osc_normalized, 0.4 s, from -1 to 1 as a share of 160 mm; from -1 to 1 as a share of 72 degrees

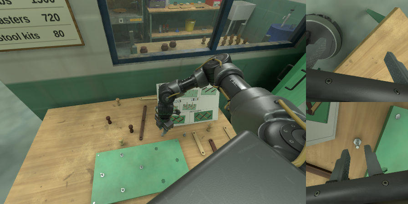R 453 -320 68, 0 0 -100, -100 -9 0, 28. L 331 450 163, 0 0 -100, 99 13 0, 110. Base. Camera 119 -42 767, 59 -36 -72, -52 -85 0

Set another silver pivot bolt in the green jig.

[0.000, 0.008, -0.089, -0.002, 0.010, 0.000, 0.49, 0.000, 0.000, 0.000, 0.000, 0.000, 0.000, -1.00, 0.000, 0.000, 0.000]
